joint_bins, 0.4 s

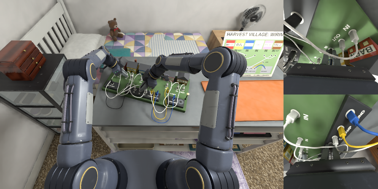R joints -6 55 7 78 8 49 -92, 537 0 68, -7 51 -86, -99 -13 0, 11. L joints -5 68 -20 47 33 63 -95, 676 113 51, 12 -51 -85, 98 21 1, 11. Torso joints 540. Base. Head 0 54. Camera 36 0 697, 58 0 -81, 0 -100 0

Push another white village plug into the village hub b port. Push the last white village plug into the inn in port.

129 127 129 130 129 127 127 49 128 126 128 130 128 127 127 60 129 128 128 128 128 128
